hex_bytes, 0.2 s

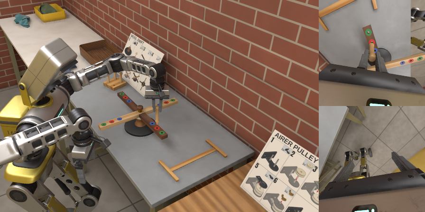R -245 808 809, 0 100 0, -10 0 -100, 110. L -2 875 1272, 0 100 0, -100 0 -1, 19. Base. Camera 1093, 1 56 83, 100 -1 0

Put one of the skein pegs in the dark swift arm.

8008008008008008000008047FE80E800800800FFF800800800
